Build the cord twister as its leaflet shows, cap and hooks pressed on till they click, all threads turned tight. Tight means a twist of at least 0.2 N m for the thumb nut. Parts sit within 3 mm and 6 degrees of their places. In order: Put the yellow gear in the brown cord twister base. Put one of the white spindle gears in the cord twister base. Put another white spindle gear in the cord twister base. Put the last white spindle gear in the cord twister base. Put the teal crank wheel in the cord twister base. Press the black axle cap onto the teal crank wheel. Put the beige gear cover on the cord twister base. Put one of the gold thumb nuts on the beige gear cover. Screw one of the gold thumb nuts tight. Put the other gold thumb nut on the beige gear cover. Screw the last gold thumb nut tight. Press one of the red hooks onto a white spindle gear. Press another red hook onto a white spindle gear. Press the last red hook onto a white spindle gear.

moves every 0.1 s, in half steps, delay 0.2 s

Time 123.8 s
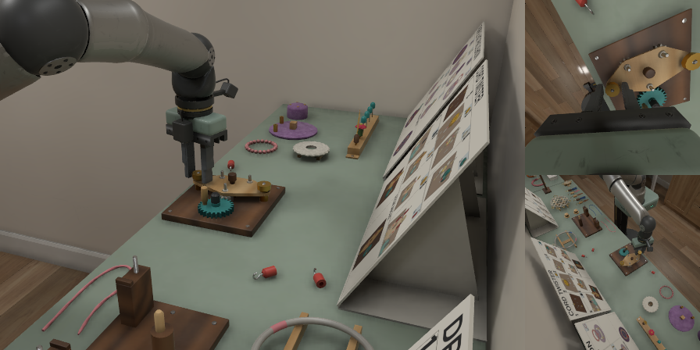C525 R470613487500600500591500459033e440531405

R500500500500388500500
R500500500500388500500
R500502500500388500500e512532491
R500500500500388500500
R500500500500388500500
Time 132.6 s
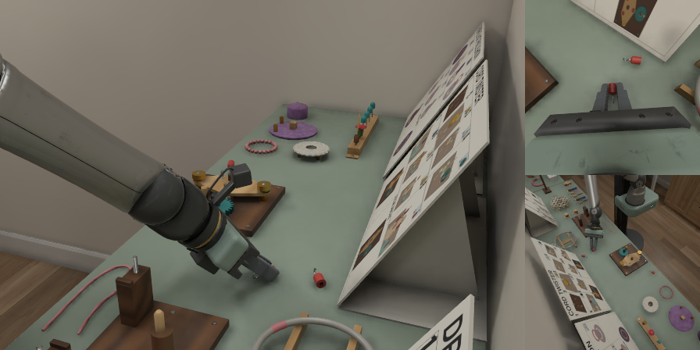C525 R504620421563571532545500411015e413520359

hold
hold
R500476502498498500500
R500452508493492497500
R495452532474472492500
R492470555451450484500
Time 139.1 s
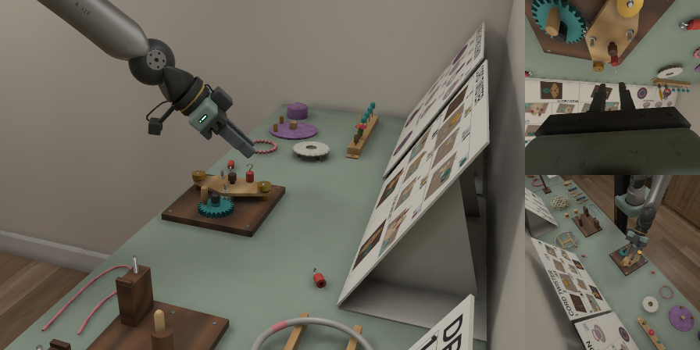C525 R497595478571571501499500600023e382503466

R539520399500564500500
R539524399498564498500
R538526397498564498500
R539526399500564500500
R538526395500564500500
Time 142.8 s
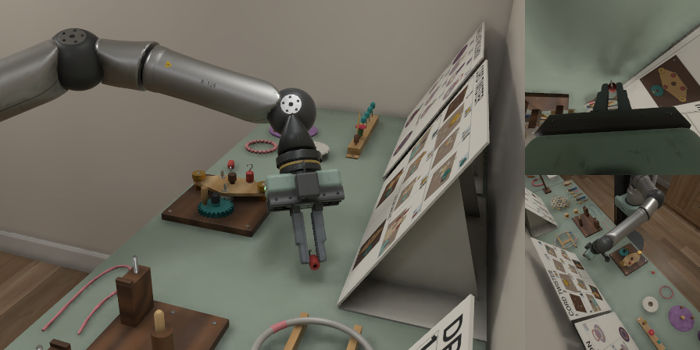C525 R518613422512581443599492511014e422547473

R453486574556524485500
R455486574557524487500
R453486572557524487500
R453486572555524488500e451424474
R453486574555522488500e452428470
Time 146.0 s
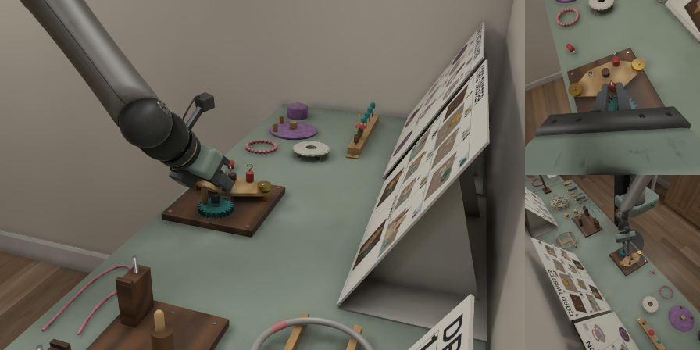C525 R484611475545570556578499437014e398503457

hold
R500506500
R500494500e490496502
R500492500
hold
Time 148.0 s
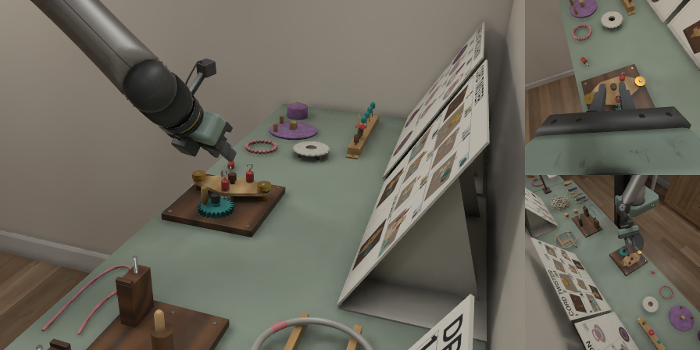C525 R484598484538571560585500447023e393499453

R499520576500464500500e531540536
R499520576500466500500
R499520576500466500500
R500520574500466500500
R500528572502468500500
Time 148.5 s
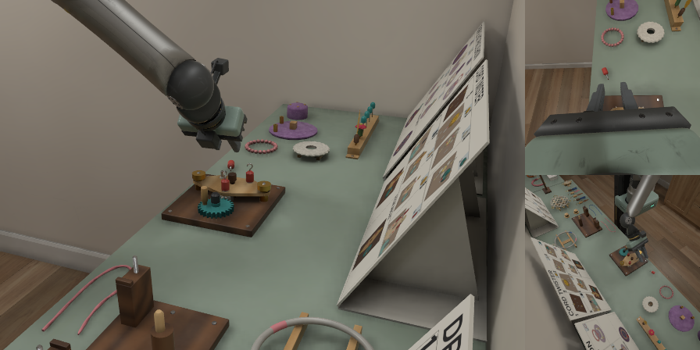C525 R484603505516571569598500478029e402510462

R500536564502472500500
R498540537500482500500
R499538513
R500522502
hold
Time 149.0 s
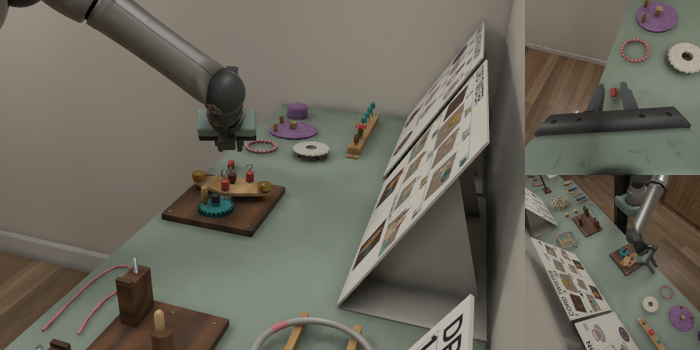C525 R483612520499571570600500502029e410521468

hold
hold
R502516500500498500500
R502530500500498500492e510522510
R502530500
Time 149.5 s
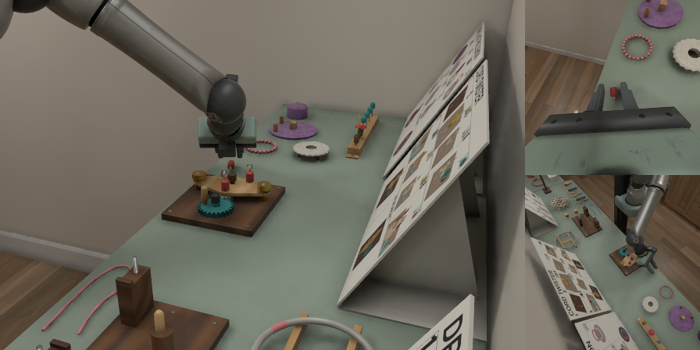C525 R484615520499571570600500502029e411522468

R498518502
R500510500
R500508500
hold
hold
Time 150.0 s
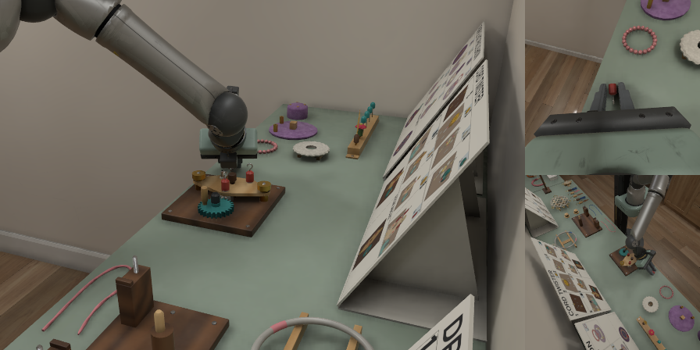C525 R484620520499571571600500502021e412525469

R500502500500500500494
hold
hold
hold
R502502500500500500492
hold
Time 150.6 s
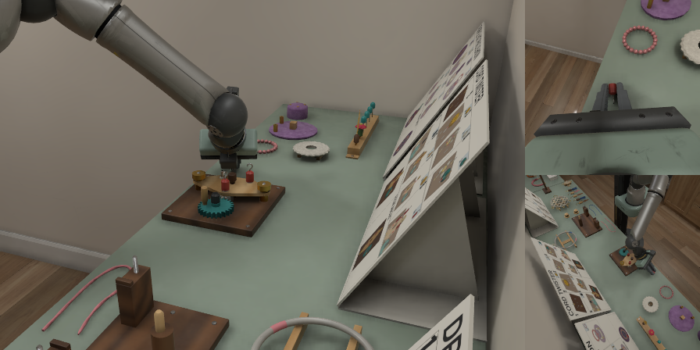C525 R484620520498571571600500503015e412525469

R500502500
hold
hold
R499480496493498497500
R500460490485494495500
R498460480471488488500
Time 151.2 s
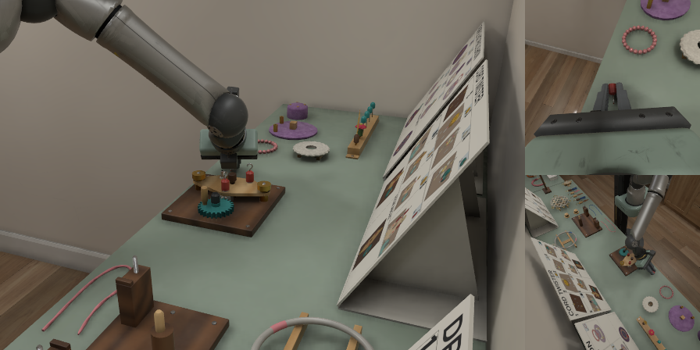C525 R484619520498572569600499503014e411524469

R497478468455484483500
R496484464449482481500
R497486462446480479500e448504542
R497486462446480479500e447512547
R496486464446482479500
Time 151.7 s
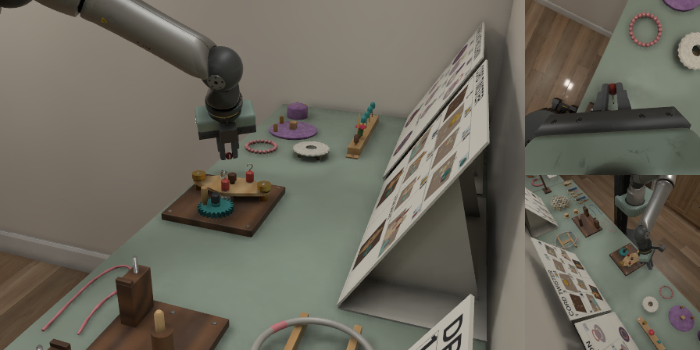C525 R483611511503593537597489521014e400521476

R497488462446482479500
R498488464446480479500
R496488462446480479500
R496486462446482477500
R497486462446482477500
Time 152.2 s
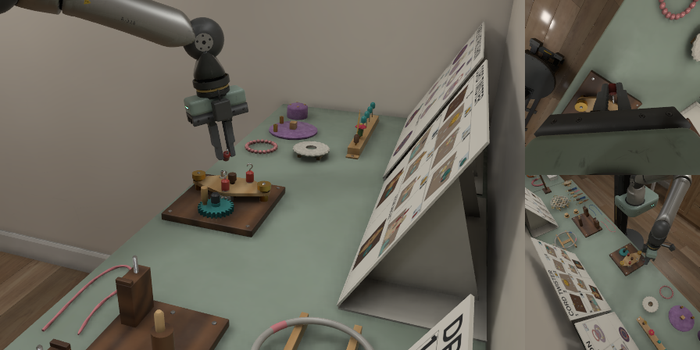C525 R482608501520598490589487544014e386526487

R497488462446482479500
R496490462447482481500
R496494466449482481500
R499508476464488486500
R499520486482494492500
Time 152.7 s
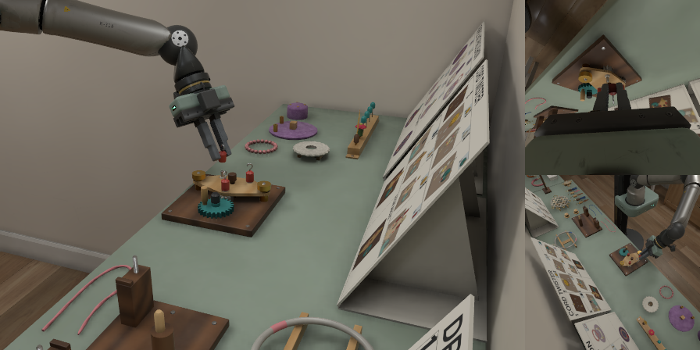C525 R481604491542577452577497563014e371539498

R501516494493498497500
hold
hold
hold
R498502500
hold
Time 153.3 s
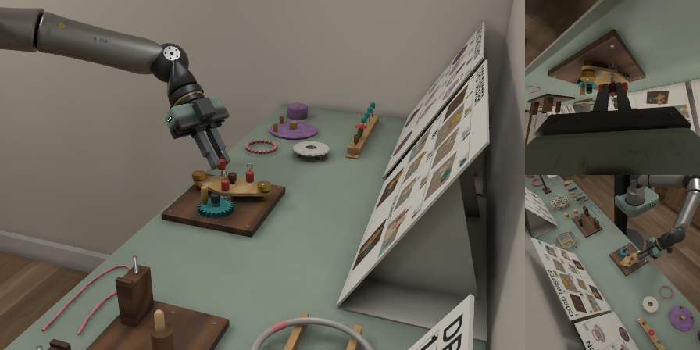C525 R481607489546571447576500566014e369544500

R498504502
R498508502
R500510500
R500510500
R500514500e499514504
R500500500e500500500
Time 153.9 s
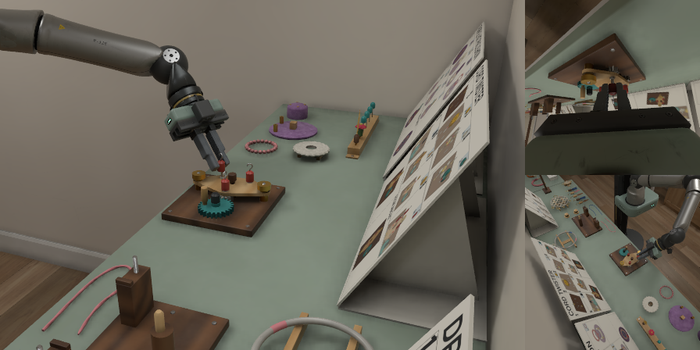C525 R481608490547571447576500566014e368545501

Re503492497
hold
hold
hold
hold
R500498500
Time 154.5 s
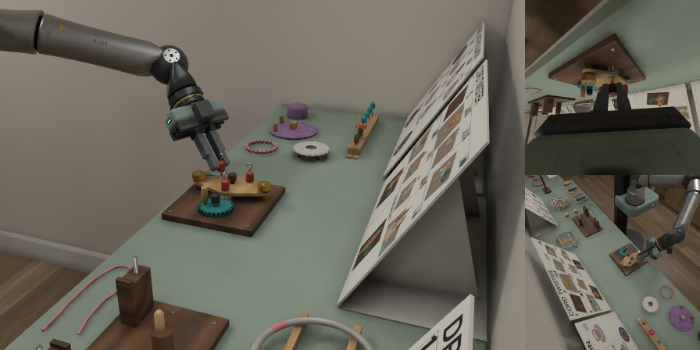C525 R481608490546571447576500565014e368545500

R500496500
hold
R500498500
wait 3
R502500498498500500500
R502500498498500498500
R502500500
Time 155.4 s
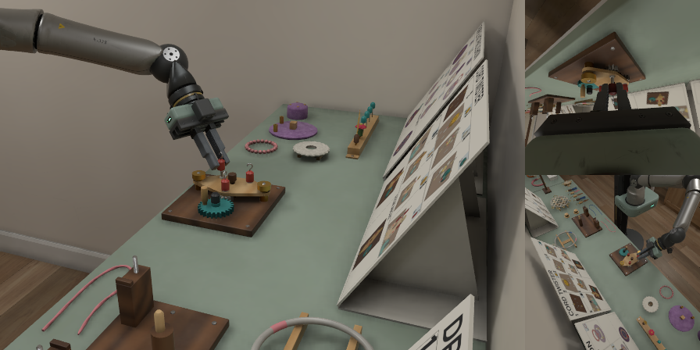C525 R481608489546571447576500566014e368545500

R502500500
R502504498498500500500
R502508500
R500510500
R500510500
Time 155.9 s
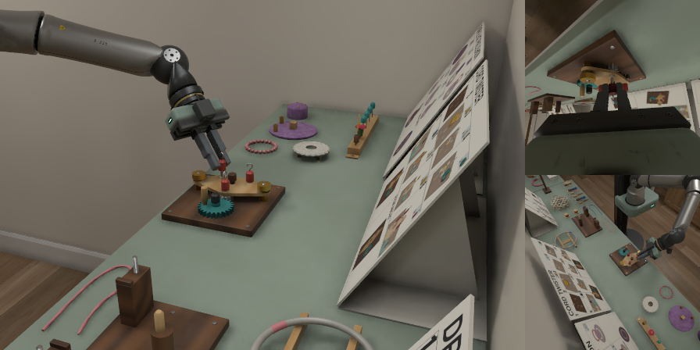C525 R482608489547570446576501566014e369546501

R500510500
R500508500
R500506500
hold
R500500500
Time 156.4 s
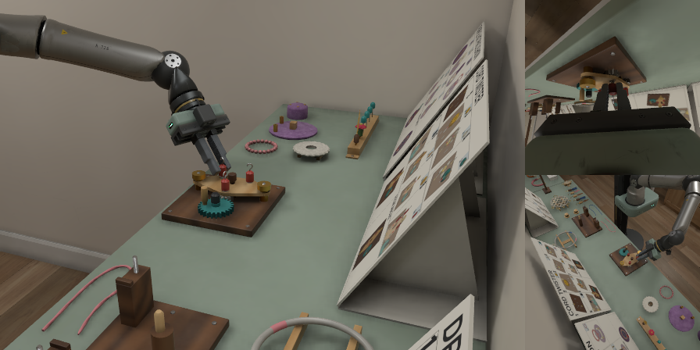C525 R482611489547570446576501566014e369547501

hold
R500500500
R500506500
R500510500
R500512500
R500516500
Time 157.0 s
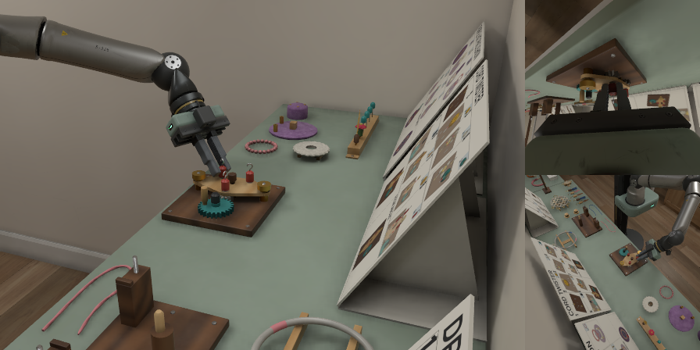C525 R482611489547570445576501566014e369548501

R500518500
R500514500
R500502500
R500492500
R500490498
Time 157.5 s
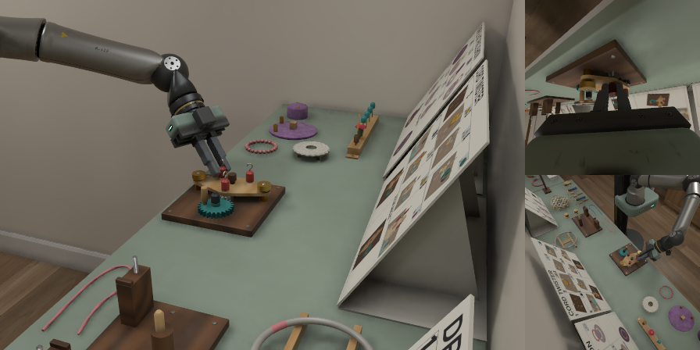C525 R482611489547569445575501566014e369548501

hold
hold
R500500500
R500504500500500498510
R500506500500500500509
hold
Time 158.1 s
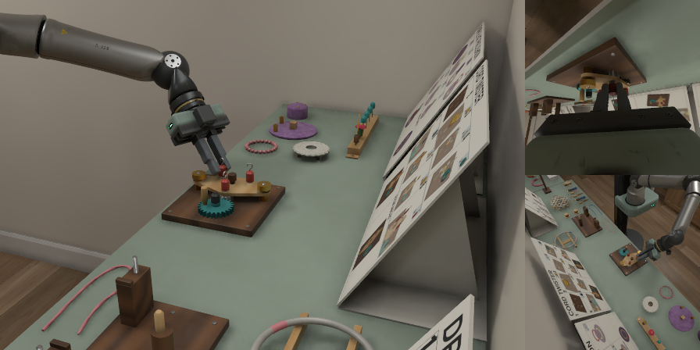C525 R482611489547570446576500566016e369547501

hold
R500496500
R500472500
R500442500
R496418499
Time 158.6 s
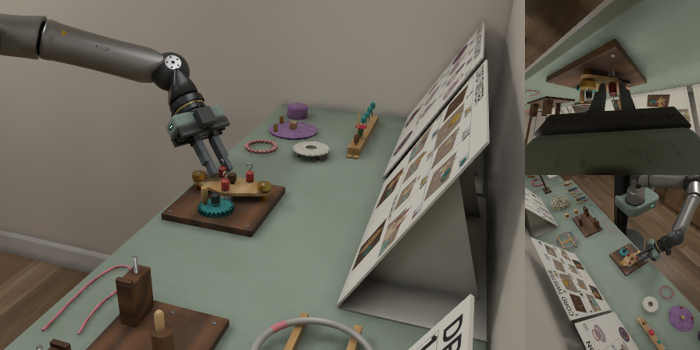C525 R482610489546570446576501566023e369546501

R492404494
R483400487
R475406479
R475428481
R482452486
